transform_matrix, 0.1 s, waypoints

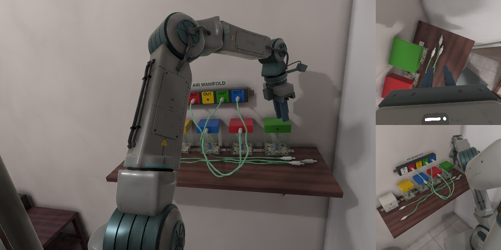R 647 -70 198, 16 -13 -98, -70 -72 -2, 25. Camera -108 -260 459, 73 59 -33, 59 -80 -12
matrix: 0.698 -0.699 0.157 0.647 -0.688 -0.715 -0.127 -0.070 0.201 -0.020 -0.979 0.198; gripper: 0.025

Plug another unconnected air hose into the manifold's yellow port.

matrix: 0.570 -0.807 0.152 0.659 -0.793 -0.589 -0.153 -0.086 0.213 -0.033 -0.977 0.168
